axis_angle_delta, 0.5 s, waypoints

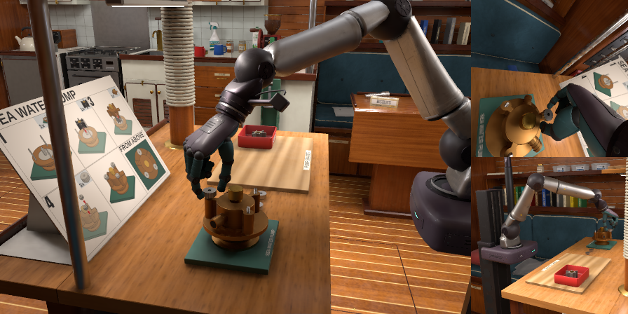R 565 338 115, 0 -2 -100, 61 79 -2, 17, tips 15 24 124, 15 70 125, 7 43 74, -10 40 66, -21 39 59. Base. Camera 342 964 432, 25 -90 -36, -96 -27 1

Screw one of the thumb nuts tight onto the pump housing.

position: 0.3 0.0 0.0; rotation: 0.02 0.01 1.00 65.7; gripper: 1.8; thumb: 0.0 0.0 0.0; index: 0.0 -0.1 0.0; middle: 0.0 0.0 0.0; ring: 0.0 0.0 0.0; little: 0.0 0.0 0.0
base: 0.0 0.0 0.0
